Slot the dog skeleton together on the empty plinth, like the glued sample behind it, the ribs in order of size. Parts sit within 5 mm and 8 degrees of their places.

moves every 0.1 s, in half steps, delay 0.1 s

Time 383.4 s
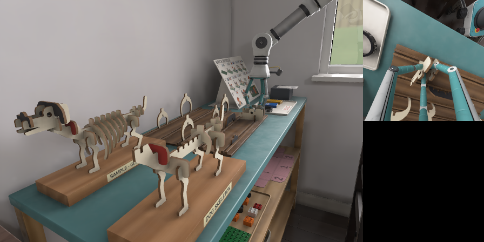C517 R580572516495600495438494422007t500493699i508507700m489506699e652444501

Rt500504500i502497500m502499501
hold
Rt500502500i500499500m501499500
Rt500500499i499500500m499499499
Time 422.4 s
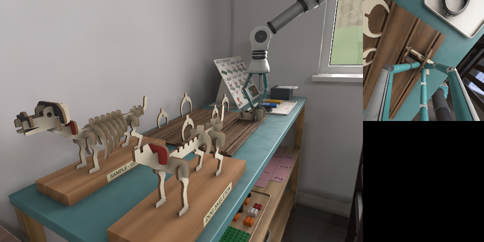C517 R579566511500600500586500448007t500485700i506504700m493504700e652442501

Rt500511499i501497502m492497503
Rt500515498i502497501m494496502
Rt500517496i503497498m495495499
Rt500519494i505495497m496494498
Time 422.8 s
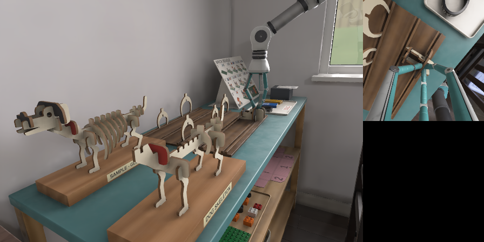C517 R579566512500600500586500449004t500491701i505506702m493505702e652442501

Rt500520492i507493497m497491496
Rt500517492i506489496m498487496
Rt500515493i505485497m500484496
Rt500513493i504482498m501480497
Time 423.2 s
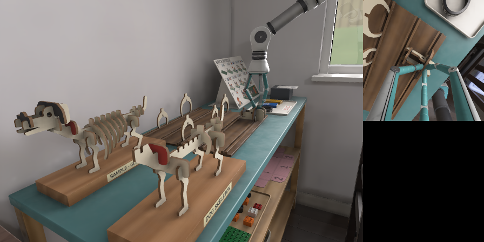C517 R578566512500600500586500449004t500494700i507507698m493507698e652442501

Rt500514493i501480500m502479498
Rt500517492i499480501m503479499
hold
Rt500509499i499504500m501504500
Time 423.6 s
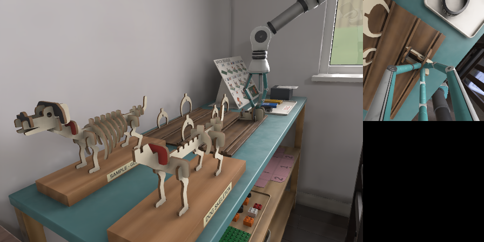C517 R579566511500600500586500448004t500486700i506500700m494500700e652442501

R499504498498500501500t500516497i499507498m501508497
R499504498t500516497i498509497m500510497
R500500497t500517495i499503497m501504496
R502496496i499494498m502494498
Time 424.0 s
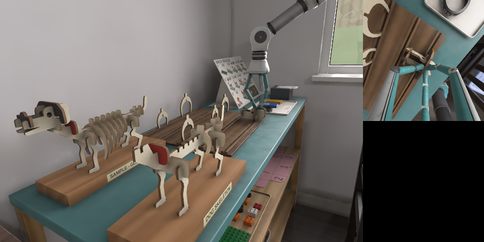C517 R579566511500600500586500448007t500497699i505512699m494512699e652442501

R502494496t500508497i499484499m503484499
hold
hold
Rt500499498i499491500m501491500
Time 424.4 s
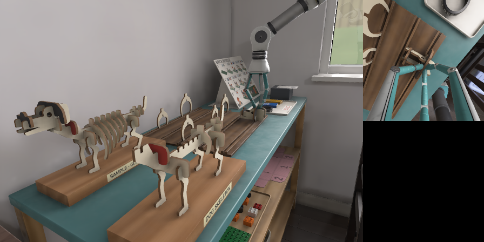C517 R579566511500600500586500448004t500493701i506507699m494507699e652442501

Rt500500497i499489500m501489500
Rt500503496i498487500m502487500
Rt500511495
Rt500519494i498493498m502493498
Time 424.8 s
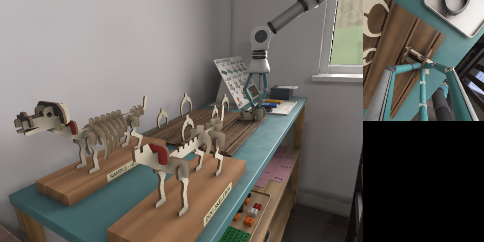C517 R579566511500600500586500448004t500485700i505500701m494500701e652442501

Rt500519495i499497497m502497497
hold
R502498496
R505498494
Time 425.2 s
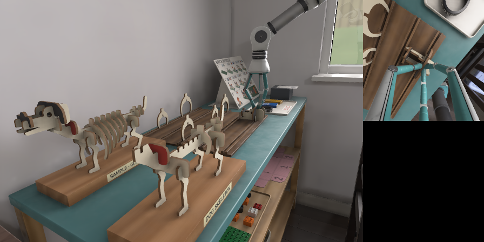C517 R579566511500600499586500448003t500490700i506504700m494504700e652442501

hold
hold
hold
hold
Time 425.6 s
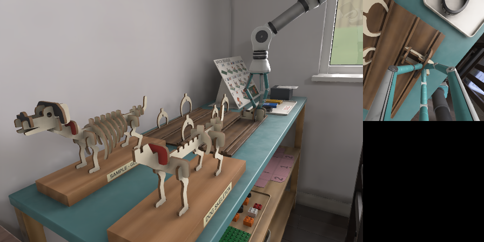C517 R579566511500600500586500448003t500491700i506505700m494504700e653442501

R499498498
R497498500
R497496500
hold
R499494498
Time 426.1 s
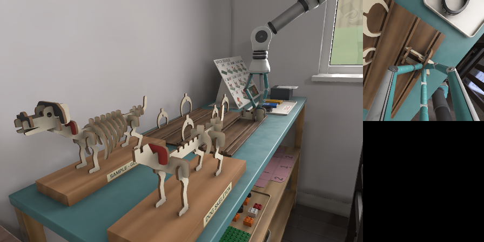C517 R579566511500600500586500448003t500491700i506505700m494505700e652442501

R499492498e503510500
R500490497
R500488497
R500486497
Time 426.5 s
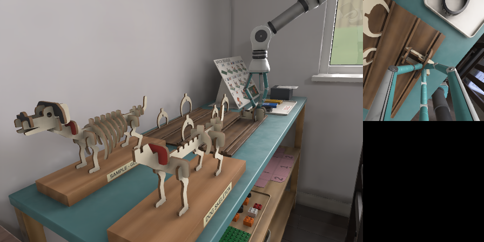C517 R579565511500600499586500448003t500491700i506505700m494505700e653442501

R500484497
R499486496
R500488497
R500490497
